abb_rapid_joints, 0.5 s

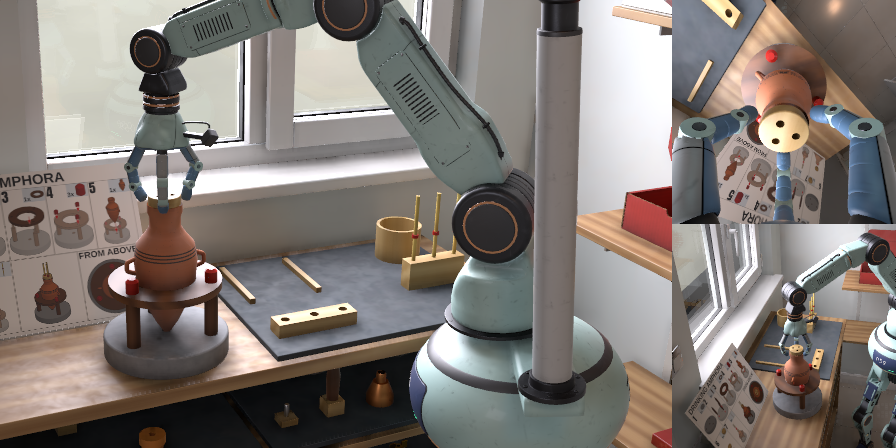R joints 18 28 80 3 67 -61, 528 -166 289, -1 1 -100, 74 67 0, 67, tips 0 -42 146, 36 21 146, -36 20 146. Torso joints 304. Base. Camera 166 1370 830, 4 -94 -35, -100 -6 4
MoveAbsJ [18.0,28.1,80.0,2.5,67.1,-60.9], vmax, fine, tool0;
g_MoveTo 67.4;
Set_thumb [0.0,-41.9,146.1];
Set_index [36.3,20.8,146.1];
Set_middle [-36.2,20.3,146.1];
Set_torso [304.3];
Set_base [0.0,0.0,0.0];

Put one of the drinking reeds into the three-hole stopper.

MoveAbsJ [19.8,25.0,80.8,2.7,69.6,-62.8], vmax, fine, tool0;
g_MoveTo 68.0;
Set_thumb [0.0,-42.1,146.1];
Set_index [36.6,21.1,146.1];
Set_middle [-36.4,20.9,146.9];
Set_base [-0.1,0.0,0.0];
